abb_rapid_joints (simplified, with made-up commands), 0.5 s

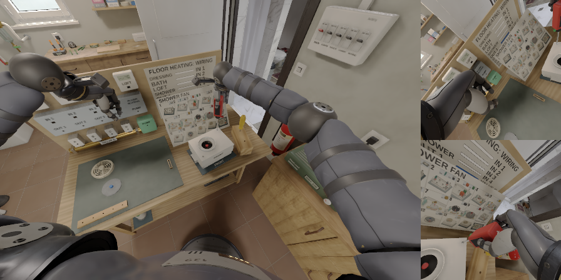R joints 86 -3 -85 47 55 -66 43, 719 49 296, 1 -9 -100, 98 18 0, 32, tips 30 24 124, 19 74 126, 2 70 126, -12 62 121, -27 65 109. L joints 30 77 -8 121 67 -86 39, 471 398 387, 0 0 -100, -99 -14 0, 6, tips 15 -32 124, 15 -62 125, 6 -44 74, -10 -40 66, -21 -39 59. Torso joints 808. Base. Head 8 50. Camera 127 11 715, 64 9 -77, 14 -99 0
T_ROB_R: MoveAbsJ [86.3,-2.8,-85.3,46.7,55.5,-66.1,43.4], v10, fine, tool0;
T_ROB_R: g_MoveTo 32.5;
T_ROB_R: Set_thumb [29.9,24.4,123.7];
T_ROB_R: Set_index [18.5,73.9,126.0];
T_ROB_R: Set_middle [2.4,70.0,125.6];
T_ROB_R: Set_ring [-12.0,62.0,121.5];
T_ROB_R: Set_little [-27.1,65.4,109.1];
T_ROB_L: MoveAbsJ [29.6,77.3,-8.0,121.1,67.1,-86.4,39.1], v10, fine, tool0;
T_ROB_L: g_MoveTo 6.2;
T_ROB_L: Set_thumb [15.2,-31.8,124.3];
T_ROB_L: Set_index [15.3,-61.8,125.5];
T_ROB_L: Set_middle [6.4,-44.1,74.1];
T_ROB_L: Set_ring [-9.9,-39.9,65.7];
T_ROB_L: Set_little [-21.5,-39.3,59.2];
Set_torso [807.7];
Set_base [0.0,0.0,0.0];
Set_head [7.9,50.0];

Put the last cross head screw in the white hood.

T_ROB_R: MoveAbsJ [85.3,-3.0,-85.4,46.0,54.9,-65.2,43.3], v20, fine, tool0;
T_ROB_R: g_MoveTo 17.0;
T_ROB_R: Set_thumb [23.8,52.8,114.4];
T_ROB_R: Set_index [19.6,51.0,120.0];
T_ROB_R: Set_middle [3.3,62.7,123.3];
T_ROB_R: Set_ring [-11.9,61.1,121.2];
T_ROB_R: Set_little [-27.0,65.4,109.1];
T_ROB_L: MoveAbsJ [29.6,77.2,-8.1,121.0,67.0,-86.4,39.0], v10, fine, tool0;
T_ROB_L: g_MoveTo 6.6;
T_ROB_L: Set_thumb [15.1,-31.8,124.3];
T_ROB_L: Set_index [15.1,-61.7,125.4];
T_ROB_L: Set_ring [-10.0,-39.8,65.7];
T_ROB_L: Set_little [-21.2,-39.3,59.3];
Set_base [0.0,0.1,0.0];
